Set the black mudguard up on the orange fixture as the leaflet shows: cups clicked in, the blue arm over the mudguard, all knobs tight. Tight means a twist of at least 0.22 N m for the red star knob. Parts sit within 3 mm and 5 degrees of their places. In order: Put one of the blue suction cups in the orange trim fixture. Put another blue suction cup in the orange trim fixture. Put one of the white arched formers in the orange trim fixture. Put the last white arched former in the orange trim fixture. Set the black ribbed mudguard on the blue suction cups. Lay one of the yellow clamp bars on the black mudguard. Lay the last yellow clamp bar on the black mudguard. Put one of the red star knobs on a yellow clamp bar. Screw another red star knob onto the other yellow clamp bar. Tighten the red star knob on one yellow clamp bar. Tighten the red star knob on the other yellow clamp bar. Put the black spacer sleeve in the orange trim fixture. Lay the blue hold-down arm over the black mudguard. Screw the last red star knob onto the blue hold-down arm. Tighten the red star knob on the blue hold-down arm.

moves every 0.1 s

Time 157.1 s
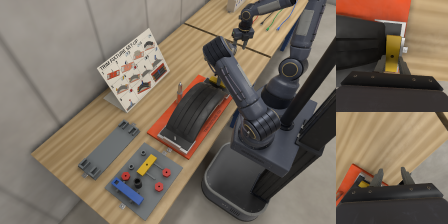C553 R609718528500600500599500515050e661612492 L580742483500600500558500581035e552639425

L500510499
L500507500
L500504499
hold
hold
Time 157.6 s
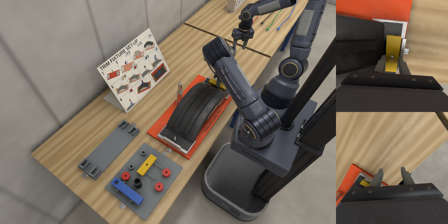C553 R609718528500600500599500515050e661612492 L580746483500600500558500581035e552641427

hold
L500499499500501500511
hold
L500499499501500500500
hold
hold
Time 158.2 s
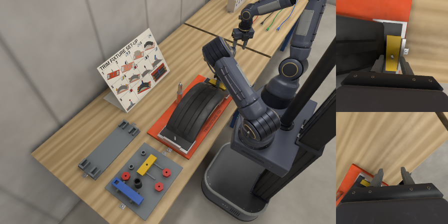C553 R609718528500600500599500515050e661612492 L579746483500600500559500581046e552641426

hold
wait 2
L501485498
L500469498
L498457496e499483480
L494453491500501500495e497482475
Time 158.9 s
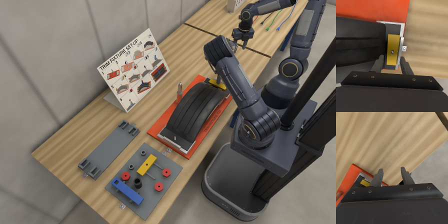C553 R609718528500600500599500515050e661612492 L579735483500600500559500581046e552636421

L484457479500507500500e492481464
L474461466500513500500
L465469455499516500500
L461473451499517500500
L460479447499518500500
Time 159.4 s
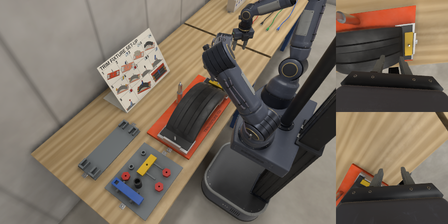C553 R609718528500600500599500515050e661613492 L565716465500600500575500566041e547625395

L461485446499519500500e498490440
L460491443499520500500e503492440
L460496443500520500500e509493445
L460499444500519500500
L460500445499519500500
